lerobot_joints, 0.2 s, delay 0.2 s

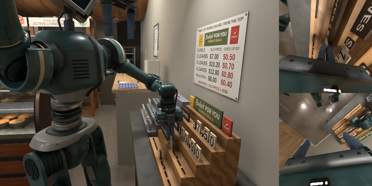R joints 144 29 -97 104 -39 98 -104, 301 -81 1343, 0 0 -100, 0 100 0, 110. L joints 42 48 -62 120 54 -91 1, 384 185 924, 11 -3 -99, 86 50 8, 5. Torso joints 493. Base. Camera 571 -542 1288, -41 89 -22, 91 42 0
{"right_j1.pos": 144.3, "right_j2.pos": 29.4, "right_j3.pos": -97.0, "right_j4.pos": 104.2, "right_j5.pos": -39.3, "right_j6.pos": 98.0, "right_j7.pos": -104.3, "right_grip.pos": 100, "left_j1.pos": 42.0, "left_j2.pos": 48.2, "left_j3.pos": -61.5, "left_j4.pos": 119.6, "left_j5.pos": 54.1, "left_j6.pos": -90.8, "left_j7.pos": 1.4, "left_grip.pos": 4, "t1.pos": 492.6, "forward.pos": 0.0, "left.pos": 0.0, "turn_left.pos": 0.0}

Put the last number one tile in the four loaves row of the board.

{"right_j1.pos": 144.3, "right_j2.pos": 29.3, "right_j3.pos": -97.0, "right_j4.pos": 104.2, "right_j5.pos": -39.3, "right_j6.pos": 98.0, "right_j7.pos": -104.3, "right_grip.pos": 100, "left_j1.pos": 43.9, "left_j2.pos": 45.0, "left_j3.pos": -62.1, "left_j4.pos": 113.9, "left_j5.pos": 57.8, "left_j6.pos": -94.3, "left_j7.pos": -0.6, "left_grip.pos": 0, "t1.pos": 492.5, "forward.pos": -0.1, "left.pos": 0.1, "turn_left.pos": 0.0}
